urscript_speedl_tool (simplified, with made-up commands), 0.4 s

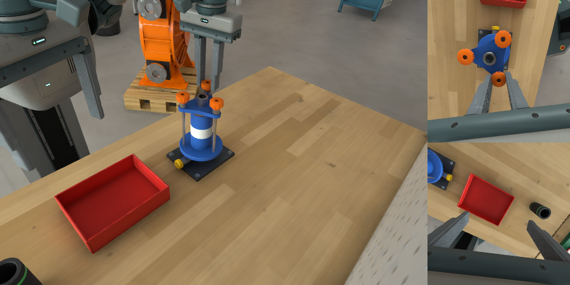R -223 282 327, 0 100 0, -42 0 -91, 128. L 2 328 597, 0 100 0, -86 0 51, 30. Camera 541, 3 66 75, 100 -5 0

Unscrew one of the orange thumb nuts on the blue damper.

right: speedl(in_tool([0.000, 0.000, 0.000, 0.00, 0.00, 0.00]), a=5)
right: rq_move(0)
left: speedl(in_tool([0.000, 0.002, 0.000, 0.00, 0.00, 0.00]), a=5)
left: rq_move(166)
